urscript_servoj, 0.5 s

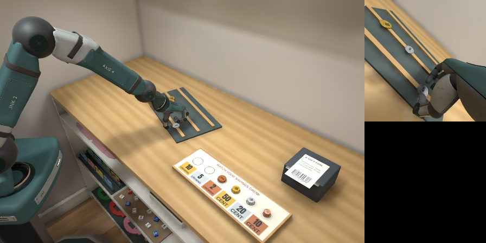R joints -32 31 109 4 0, 543 317 17, 0 0 -100, 85 53 0, 18, tips 17 23 106, 17 70 108, 7 44 74. Torso joints 553. Camera 605 -563 694, -3 80 -60, 100 0 -6
servoj([-0.5538, 0.5328, 1.8991, 0.0632, 0.0009])
rq_move(206)
set_thumb([0.017, 0.023, 0.106])
set_index([0.017, 0.070, 0.108])
set_middle([0.007, 0.044, 0.074])
set_torso([0.553])

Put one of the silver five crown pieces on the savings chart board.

servoj([-0.5535, 0.5433, 1.9005, 0.0504, 0.0008])
rq_move(225)
set_thumb([0.018, 0.028, 0.106])
set_index([0.018, 0.065, 0.108])
